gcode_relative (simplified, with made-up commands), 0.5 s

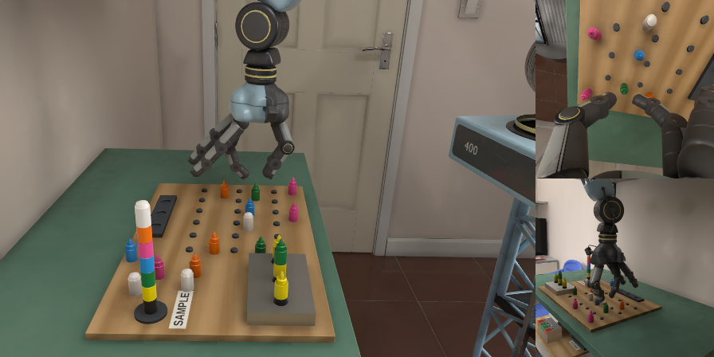R 511 -255 82, 2 0 -100, 100 0 2, 27, tips 0 -26 176, 30 122 159, 0 24 178, -30 124 157. Camera 679 599 425, -20 -90 -39, -98 21 3

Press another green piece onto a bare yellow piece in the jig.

G91 G1 X0.4 Y0.3 Z-18.8 A-0.1 B-0.4 C0.0 S27.4
